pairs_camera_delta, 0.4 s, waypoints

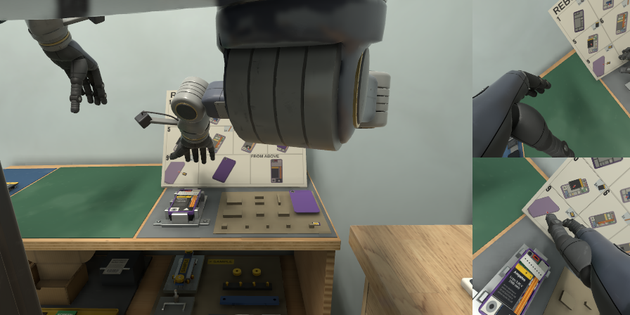R -108 52 776, 3 95 31, -13 -30 94, 31, tips 62 100 75, 26 141 99, 4 150 105, -17 136 107, -41 115 93. L -325 -120 696, 3 95 31, -5 31 -95, 96, tips 15 12 123, 21 -106 124, 4 -106 125, -13 -107 122, -28 -104 102. Base. Camera 362, -3 -95 -31

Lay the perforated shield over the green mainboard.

R: position x=+0 y=+0 z=+0 grip=-31 thumb thumb_x=-20 thumb_y=-35 thumb_z=+14 index index_x=-10 index_y=-85 index_z=+28 middle middle_x=+1 middle_y=-102 middle_z=-9 ring ring_x=+5 ring_y=-87 ring_z=-8 little little_x=+11 little_y=-58 little_z=+6 | L: position x=+1 y=+0 z=+0 rotation rx=+0.1 ry=+0.0 rz=+0.0 | base forward=+0 left=+0 turn_left=+0.0
